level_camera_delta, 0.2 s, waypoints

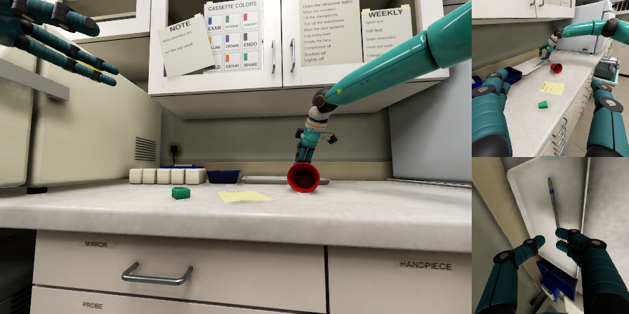R 239 -23 601, -9 73 68, -19 65 -73, 16, tips 0 -17 145, 12 16 147, -12 16 147. L -209 -169 228, 84 14 52, 51 13 -85, 126, tips 0 75 145, 12 -74 147, -12 -74 147. Camera 65, 0 -7 100, 100 0 0

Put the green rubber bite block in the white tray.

R500499499500499499503t500496500i500504500m500504499
